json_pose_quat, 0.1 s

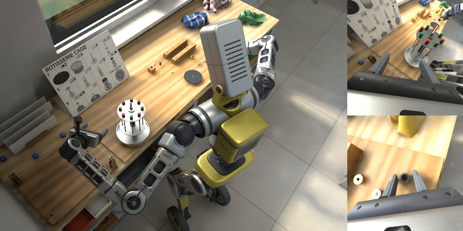R 517 -409 30, 44 -44 -79, -71 -70 0, 40. L 312 461 252, 53 -62 -57, -76 -65 0, 80. Base. Camera -369 621 1276, 44 -38 -81, -57 -82 7
{"right": {"position": [0.517, -0.409, 0.030], "rotation": [0.126, 0.872, -0.363, 0.302], "gripper": 0.040}, "left": {"position": [0.312, 0.461, 0.252], "rotation": [0.192, 0.805, -0.374, 0.419], "gripper": 0.080}, "base": [0.000, 0.000, 0.000]}

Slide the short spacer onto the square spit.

{"right": {"position": [0.516, -0.409, 0.030], "rotation": [0.124, 0.874, -0.364, 0.299], "gripper": 0.000}, "base": [0.000, 0.000, 0.001]}
